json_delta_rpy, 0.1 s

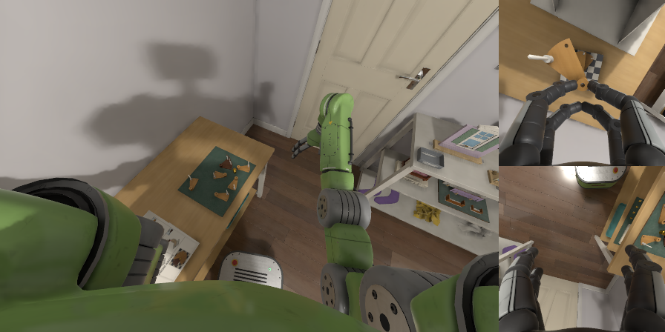R 568 -178 276, 0 0 -100, 0 100 0, 126, tips 18 -74 147, 18 74 147, -18 74 147, -18 -74 147. L 60 679 226, -2 -15 -99, -100 -4 3, 12, tips 18 14 145, 18 -13 145, -18 -5 142, -18 5 142. Base. Camera 101 14 870, 53 9 -85, 17 -99 0

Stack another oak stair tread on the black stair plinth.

{"left": {"position": {"x": -0.2, "y": 0.1, "z": -2.3}, "rotation": {"roll": 0.0, "pitch": -0.3, "yaw": 0.0}, "grip": 0.00}}
